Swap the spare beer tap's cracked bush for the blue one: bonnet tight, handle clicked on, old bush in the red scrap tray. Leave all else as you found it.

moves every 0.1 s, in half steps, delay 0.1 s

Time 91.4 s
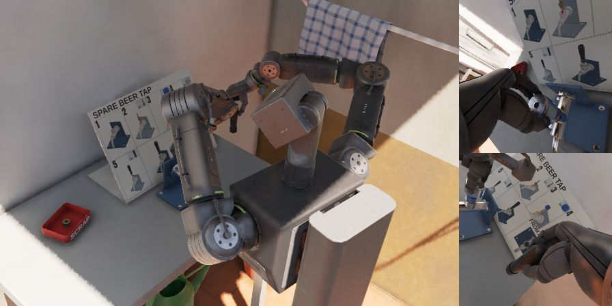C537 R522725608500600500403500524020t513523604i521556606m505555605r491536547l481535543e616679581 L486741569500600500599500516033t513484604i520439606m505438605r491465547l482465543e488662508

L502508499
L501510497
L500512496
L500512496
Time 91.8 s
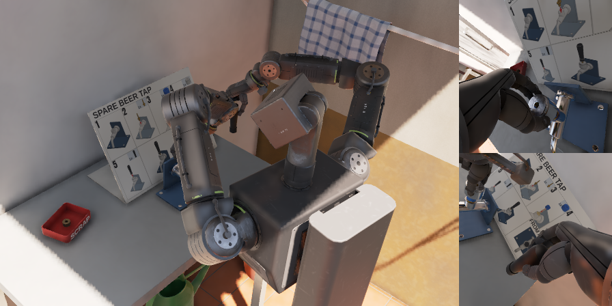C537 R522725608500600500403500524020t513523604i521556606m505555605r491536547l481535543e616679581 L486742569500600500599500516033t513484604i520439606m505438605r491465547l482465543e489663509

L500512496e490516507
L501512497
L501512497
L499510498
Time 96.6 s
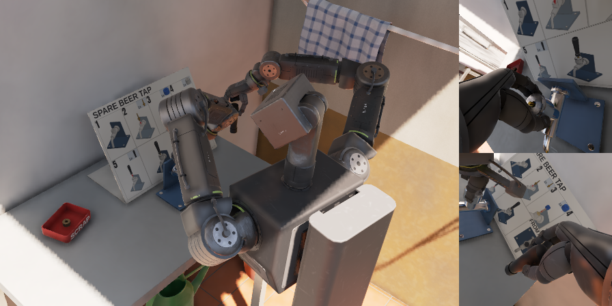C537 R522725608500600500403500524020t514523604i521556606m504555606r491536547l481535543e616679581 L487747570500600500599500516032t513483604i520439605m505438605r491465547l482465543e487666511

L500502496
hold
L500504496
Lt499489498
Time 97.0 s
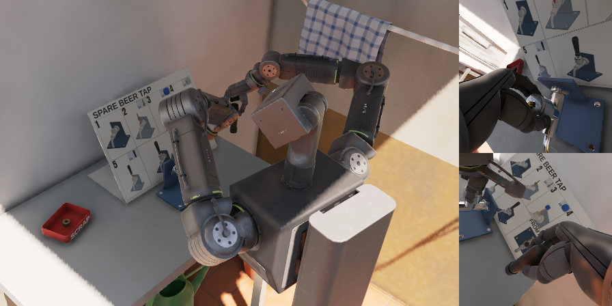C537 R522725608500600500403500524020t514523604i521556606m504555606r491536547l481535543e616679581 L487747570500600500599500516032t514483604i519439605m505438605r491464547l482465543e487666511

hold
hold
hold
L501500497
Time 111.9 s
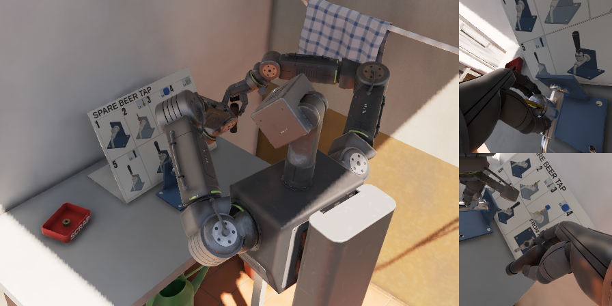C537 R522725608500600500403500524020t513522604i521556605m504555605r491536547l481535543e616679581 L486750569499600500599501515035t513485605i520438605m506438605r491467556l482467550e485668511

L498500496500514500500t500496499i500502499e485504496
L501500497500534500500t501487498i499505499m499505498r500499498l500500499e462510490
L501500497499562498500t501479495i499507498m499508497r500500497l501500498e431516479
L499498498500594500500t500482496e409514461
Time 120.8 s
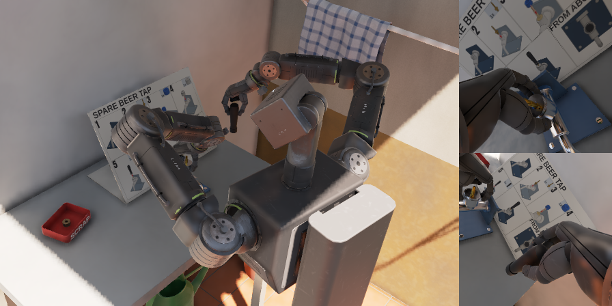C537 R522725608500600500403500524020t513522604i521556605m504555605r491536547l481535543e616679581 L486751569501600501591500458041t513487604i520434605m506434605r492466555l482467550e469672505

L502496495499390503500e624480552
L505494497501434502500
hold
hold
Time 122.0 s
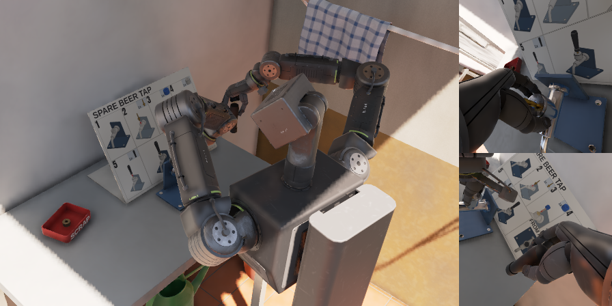C537 R522725608500600500403500524020t513522604i521556605m504555605r491536547l481535543e616679581 L486751569499600500599501514035t513485605i520438605m506438605r492466555l482467550e484668511

L500500496498554501500t500496500i500501500m500501500e439514481
L500500496500588500500t500488498i499504499m500505499r500500499l500500499e410516464
L499498498500614500500t501480495i499507498m500508497r500500497l500500498
L501498497499634498500t500479495i499509498m499508498e398506435
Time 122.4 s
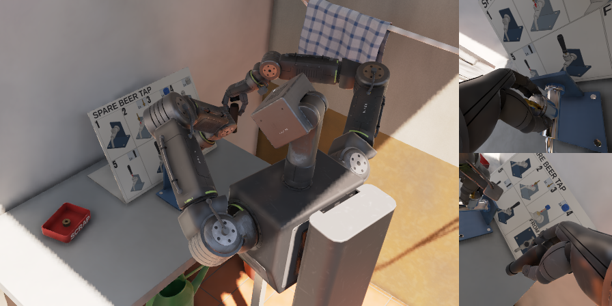C537 R522726608500600500403500524020t513522604i521556605m504555605r491536547l481535543e616679581 L486751569499600500598501479033t514485605i520439605m505439605r492466554l482467549e472670506

L501498497499640498500t500478495i499510498m499509498r500500498l501500498e382532425
L501498497500642500500r500500498l501500498
L499498498502642499500t499480495m500510497r500500498
L500498496502638499500r500500498l500500498
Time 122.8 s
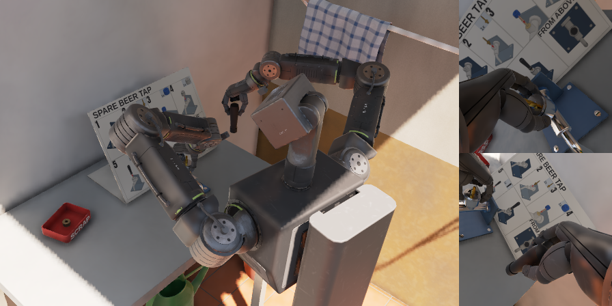C537 R522725607500600500403500524020t513522604i521556605m504555605r491536547l481535543e616679581 L486751569499600499552500415032t514484605i520439605m504439605r492466551l483467546e454674494

L500498496499634498500
L500498496501626497500r500500498l500500498
L499498498502618499500e459568476
L499498498504616498500e455620487
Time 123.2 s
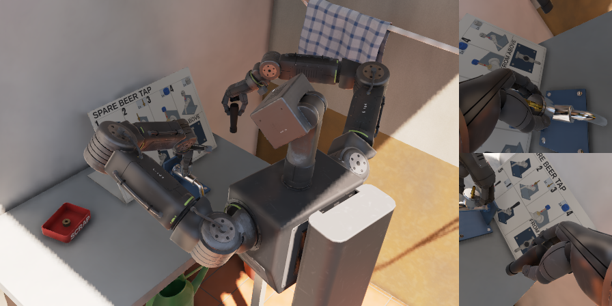C537 R522726608500600500403500524020t513522604i521556605m504555605r491536547l481535543e616679581 L487751569498600498478498402032t513483605i520439605m505439605r492466549l482467544e446680486

L499498498501622497500
L499498498500620496500r500499499l500499499
L499498498502586495500
L501498497502546495500
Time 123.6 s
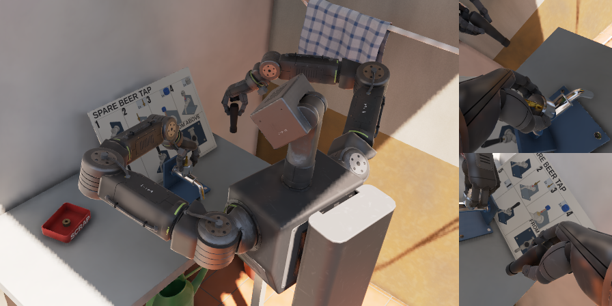C537 R522725608500600500403500524020t513522604i521556605m504555605r491536547l481535543e616679581 L486751569498600500422498438032t514484605i520440605m505439605r492466548l482466543e442699488

hold
hold
Lt498479495m500509497r500499499l500499500
Lt498481495i499509498m500508497
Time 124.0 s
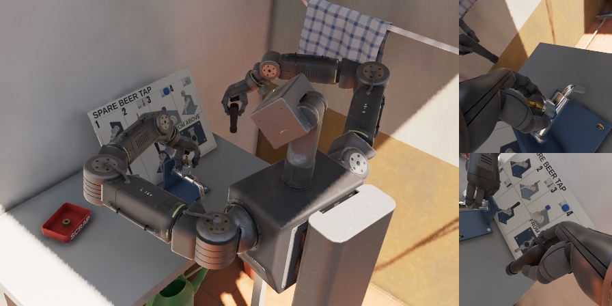C537 R522725607500600500403500524020t513522604i521556605m504555605r491536547l481535543e616679581 L486751569500600500415500448032t513484605i520440605m505440605r492465548l482466543e443701488

L501496497500498500500t499491498i500504499m500504499
L499498498500494500500t501500500i500499500m500500501r500501501l500501500
L499498498500476500500t501501500m500499500
L499498498500452500500t501501500i500498500m500498500
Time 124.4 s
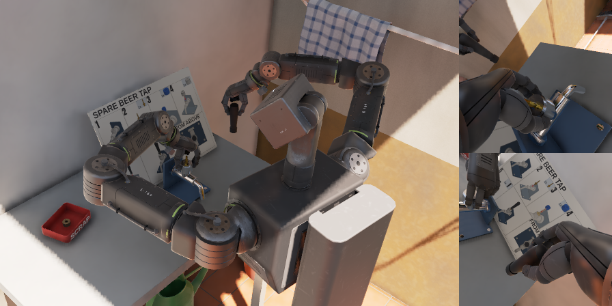C537 R522725608500600500403500524020t513522604i521556605m504555605r491536547l481535543e616679581 L486751569500600500416500446035t513485605i520439605m505438606r492465548l482465543e442700488

L499498498501424502500t500502500i500498500m500498499
L501498497501402502500t500503500i500496500m500497500e503420483
L500498496502390499500
L502498495502386499500t500501500r500500502l500500501e518434504
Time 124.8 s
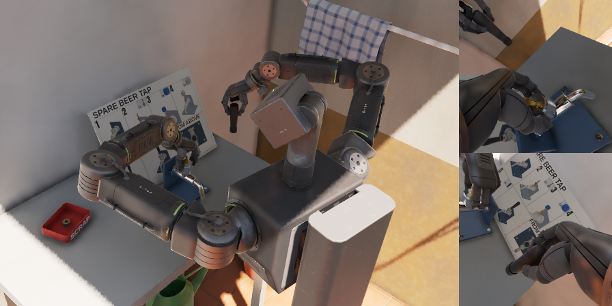C537 R522725607500600500403500524020t513522604i521556605m504555605r491536547l481535543e616679581 L486751569498600499448499415040t513488605i520435605m505436605r492466548l482466543e442689484

L503498496502382499500r500502502l500501502
L502498499502374499500t499499500r500500504l501501505
L498496501504366500500r500500503e548478559
L498496501504360500500e569468575
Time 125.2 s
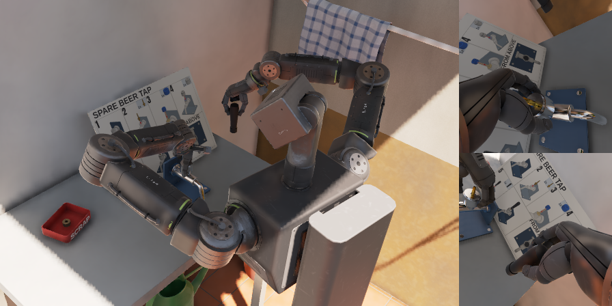C537 R522725608500600500403500524020t513522604i521556605m504555605r491536547l481535543e616679581 L486751569500600498514498401041t513488605i520434605m505435605r492467551l482467547e447684489

L501496497504358503500r500500502l500500502e597448586
L501496497501356502500e627430588
L500496496500356504500r500500502e639440585
L500496496500356504500l500500501e644456578
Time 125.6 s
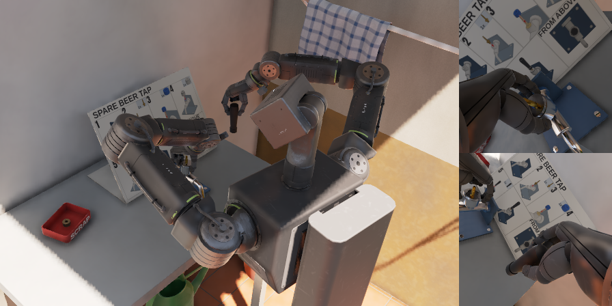C537 R522726608500600500403500524020t513522604i521556605m504555605r491536547l481535543e616679581 L486751569501600500582499443041t513488605i520434605m505435605r492466554l482467549e465674503

L499498494499362503500r500500501e648468567
L502496495501398502500e617478546
hold
hold
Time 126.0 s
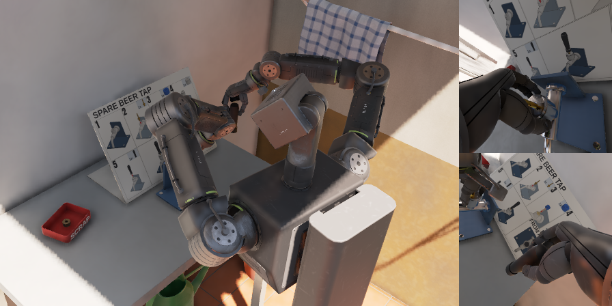C537 R522725608500600500403500524020t513522604i521556605m504555605r491536547l481535543e616679581 L486751569499600501599501511042t512488605i520434605m505435605r492466555l482467550e484669511

hold
hold
hold
hold
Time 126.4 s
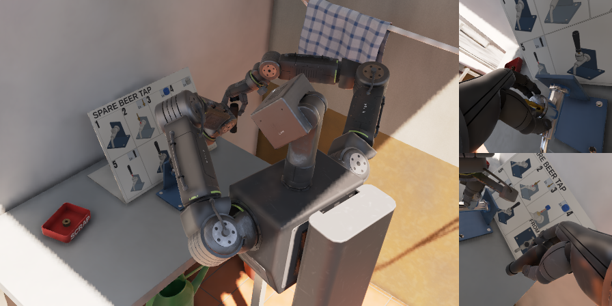C537 R522725607500600500403500524020t513522604i521556605m504555605r491536547l481535543e616679581 L486751569499600501599501516041t512488605i520434605m505435605r492466555l482467550e485669511

Lt500497500i500502500m501502500
L501500497499504498500t500495500i500505500m501505500
L501500497499506498500t500494500i500505500m500505500
L498498496500510500500t500500499i500505500m500505500e488506499
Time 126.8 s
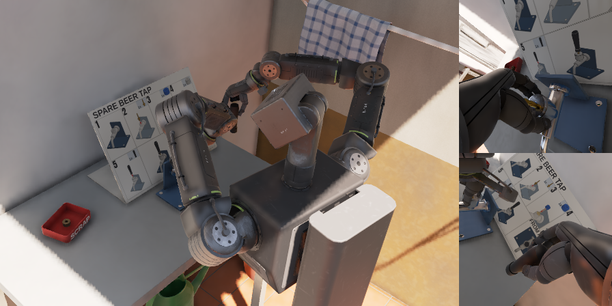C537 R522725608500600500403500524020t513522604i521556605m504555605r491536547l481535543e616679581 L486751569499600500599501514036t512486605i520437605m506438605r492466555l482467550e485669511

L498498496500528500500t500501500i500505500m500501500e467508492
L500500496500554500500t500492499i500503500m500503499e439514481
L501500497500588500500t501482497i499505499m500506498r500500498l500500498e410516464
L499498498500616500500t501476495i499508498m500509497l501500498
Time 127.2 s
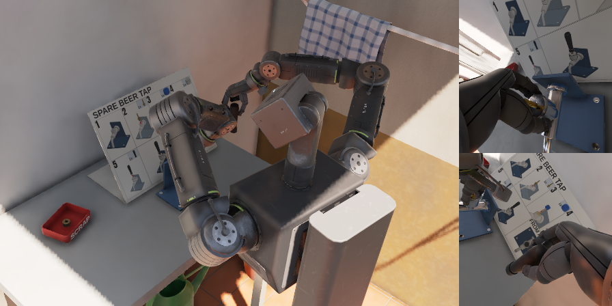C537 R522725608500600500403500524020t513522604i521556605m504555605r491536547l481535543e616679581 L486751569499600500600501494034t513486605i520439606m505439605r492466555l482467550e476670508

L500498500500634500500t501479495r500500497e399506437
L502498499499640498500t501478494i499510497m500510497l501500498e382532425
L502498499499642498500r500500498
L501498497502640499500r500500498l500500498
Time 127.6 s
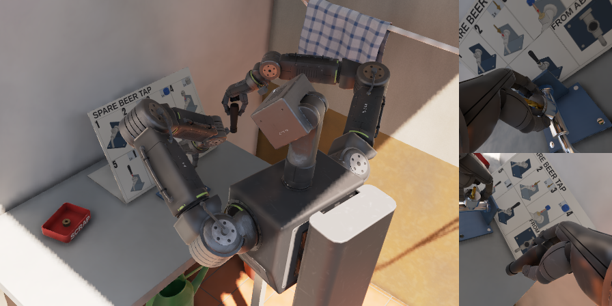C537 R522725607500600500403500524020t513522604i521556605m504555605r491536547l481535543e616679581 L486751569499600499568500427032t512484605i520439605m506440605r492467552l483467547e458673497

L501498497502638499500
L502498495499634498500i499510498r499500498l500500498e450518445
L501498497501626497500
L502498499503616496500e458568474
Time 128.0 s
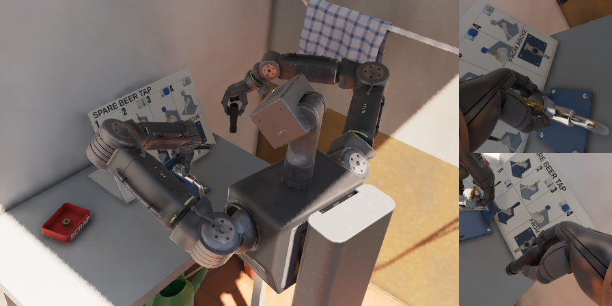C537 R522726608500600500403500524020t513522604i521556605m504555605r491536547l481535543e616679581 L486751569498600498495498400032t512483604i520439605m506439605r492467550l482467545e448677487

L502498499503614496500t502480495r500499499l500499499e455620487
L501498497501622497500
L501498497501620497500
L503498496503586496500
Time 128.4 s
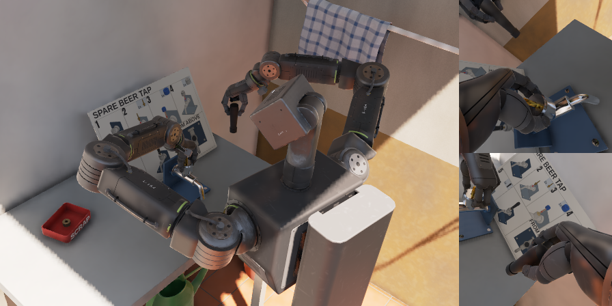C537 R522725607500600500403500524020t513522604i521556605m504555605r491536547l481535543e616679581 L486751569498600499433498426032t513484604i520439605m506440605r492466548l482466544e442696487

Lr500499499l500499499
hold
hold
Lt501481495i499509498m499508497r500499499
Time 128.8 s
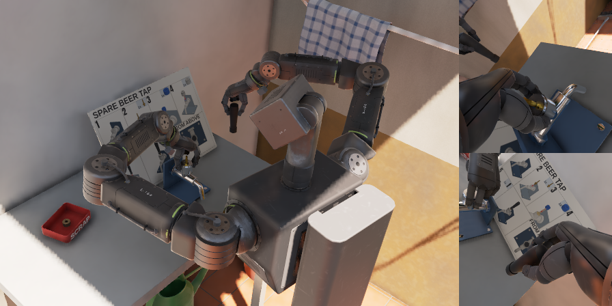C537 R522725608500600500403500524020t513522604i521556605m504555605r491536547l481535543e616679581 L486751569500600501415500447032t513484605i520440605m506440605r492465548l482465543e443701488

Lt501481496
Lt500491499i499504499m500504499
L501498497499496503500t501500500i500499500m501500500r500501501
L501498497498478501500t500501500m501499500
L500498496500452500500t500501500i500498500m500498500
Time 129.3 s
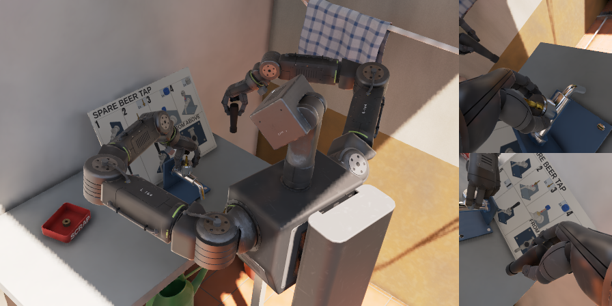C537 R522725608500600500403500524020t513522604i521556605m504555605r491536547l481535543e616679581 L487751569500600500416500446035t513486605i520439605m505439605r492465547l482465543e443700488

L498498496501422502500t500501500i500498500m500498500
L498498496503402501500t501503500i500496500m500496500
L500498496502390499500
L502498495502386499500m500497500e519434506
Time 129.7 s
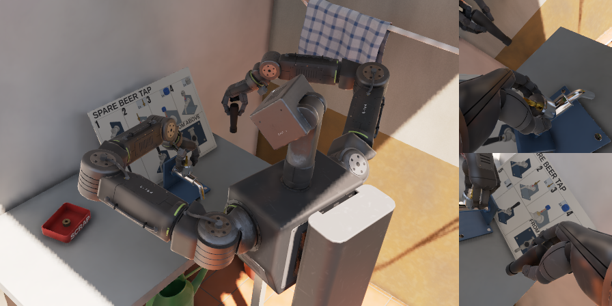C537 R522725607500600500403500524020t513522604i521556605m504555605r491536547l481535543e616679581 L486751569498600499448498415040t513488605i520435605m506436605r492465548l482465543e442689484

L501496497502382499500t500499500m500499500r500500503l500501501
L500496500504374498500r500501503l500502504
L499496503504366500500l500501503e548482561
L500496500505360502500r500499503e566472574
